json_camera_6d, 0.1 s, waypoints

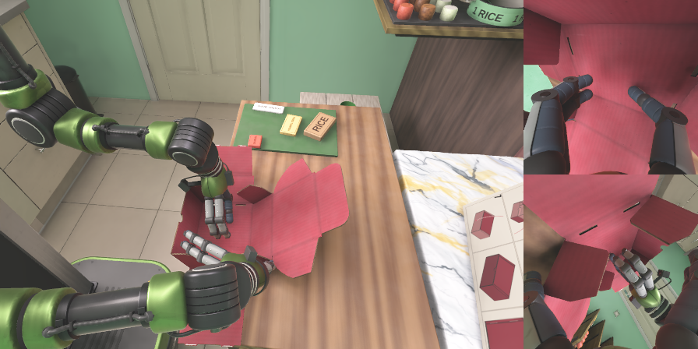R -63 162 661, -26 -12 96, -91 -31 -29, 126, tips 0 -102 128, 12 101 129, -12 102 129. L -86 120 733, 17 93 33, 16 -36 92, 50, tips 0 34 145, 12 -33 147, -12 -33 147. Base. Camera 663, -1 -66 -75
{"right": {"position": [-0.063, 0.162, 0.661], "rotation": [-0.334, 0.942, 0.028, -0.905, -0.312, -0.288], "gripper": 0.126, "thumb": [0.000, -0.102, 0.128], "index": [0.012, 0.101, 0.129], "middle": [-0.012, 0.102, 0.129]}, "left": {"position": [-0.086, 0.120, 0.733], "rotation": [-0.972, 0.104, 0.212, 0.161, -0.362, 0.918], "gripper": 0.050, "thumb": [0.000, 0.034, 0.145], "index": [0.012, -0.033, 0.147], "middle": [-0.012, -0.033, 0.147]}, "base": [0.000, 0.000, 0.000]}

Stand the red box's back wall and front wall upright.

{"right": {"position": [-0.096, 0.167, 0.657], "rotation": [-0.160, 0.987, 0.013, -0.954, -0.151, -0.259], "gripper": 0.126, "thumb": [0.000, -0.103, 0.127], "index": [0.012, 0.102, 0.129], "middle": [-0.012, 0.102, 0.129]}, "left": {"position": [-0.088, 0.129, 0.744], "rotation": [-0.975, 0.097, 0.200, 0.158, -0.331, 0.930], "gripper": 0.076, "thumb": [0.000, 0.059, 0.146], "index": [0.012, -0.033, 0.147], "middle": [-0.012, -0.033, 0.147]}, "base": [0.000, 0.001, 0.000]}
